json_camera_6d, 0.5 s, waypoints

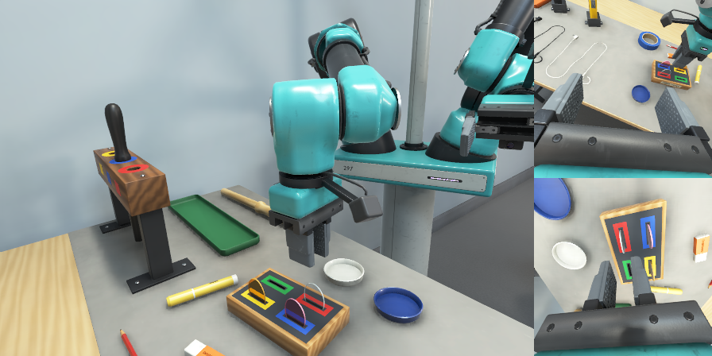R 59 101 471, 8 95 31, -71 27 -65, 22. L 342 -47 476, -55 61 -57, -78 -15 61, 94. Camera 366, -7 -95 -32
{"right": {"position": [0.059, 0.101, 0.471], "rotation": [0.703, 0.170, -0.691, -0.707, 0.272, -0.653], "gripper": 0.022}, "left": {"position": [0.342, -0.047, 0.476], "rotation": [-0.285, -0.778, -0.560, -0.782, -0.149, 0.605], "gripper": 0.094}}

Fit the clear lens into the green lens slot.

{"right": {"position": [0.068, 0.169, 0.488], "rotation": [0.716, 0.172, -0.676, -0.687, 0.345, -0.640], "gripper": 0.022}, "left": {"position": [0.342, -0.047, 0.476], "rotation": [-0.285, -0.778, -0.560, -0.782, -0.150, 0.605], "gripper": 0.094}}
